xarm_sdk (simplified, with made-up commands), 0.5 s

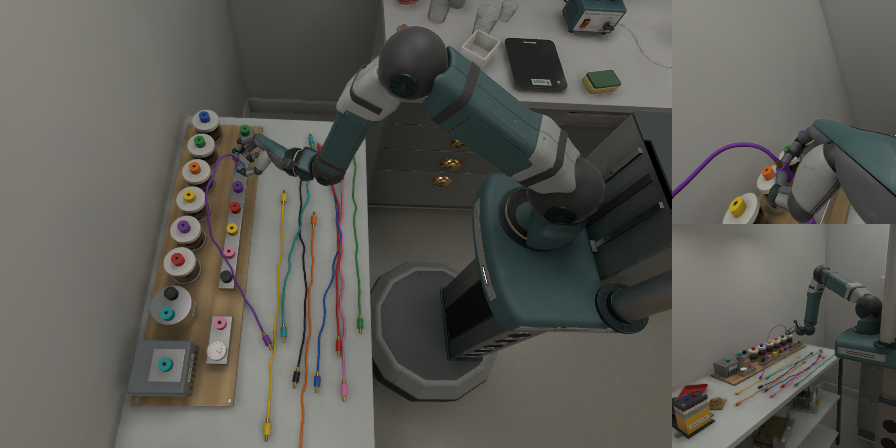R 676 -194 169, 87 28 -40, 34 -94 7, 2, tips 17 33 106, 19 56 109, 6 45 62. Base. Camera 477 358 994, -5 -44 -90, -100 -1 6
arm.set_servo_cartesian([675.7, -194.2, 168.5, 170.8, -65.9, 28.0])
arm.set_gripper_position(22)
arm.move_thumb(17.2, 33.2, 106.4)
arm.move_index(18.6, 56.0, 109.0)
arm.move_middle(6.2, 45.3, 62.3)
base.move(0.0, 0.0, 0.0)

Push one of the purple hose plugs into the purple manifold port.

arm.set_servo_cartesian([695.1, -202.1, 89.6, 177.2, -70.4, 20.5])
arm.set_gripper_position(0)
arm.move_thumb(18.2, 45.2, 99.4)
arm.move_index(22.6, 38.0, 96.0)
arm.move_middle(6.2, 44.6, 62.9)
base.move(-0.1, 0.0, 0.0)
